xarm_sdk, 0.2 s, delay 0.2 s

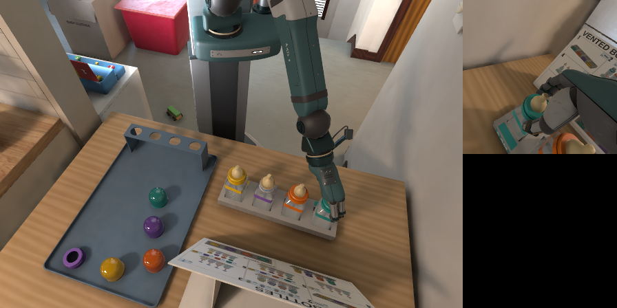R 695 211 132, 3 26 -97, 100 -5 1, 58, tips 15 11 124, 21 84 126, 4 83 125. Base. Camera 1001 -118 812, -59 10 -80, 14 99 2
arm.set_servo_cartesian([695.3, 210.8, 131.6, 179.2, -15.1, 87.5])
arm.set_gripper_position(509)
arm.move_thumb(15.3, 10.8, 124.5)
arm.move_index(21.4, 83.7, 125.8)
arm.move_middle(4.0, 82.9, 125.2)
base.move(0.0, 0.0, 0.0)

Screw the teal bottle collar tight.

arm.set_servo_cartesian([693.7, 213.3, 131.9, 179.4, 15.4, 127.4])
arm.set_gripper_position(512)
arm.move_thumb(14.6, 11.1, 124.5)
arm.move_index(21.4, 83.8, 125.8)
arm.move_middle(4.0, 83.0, 125.2)
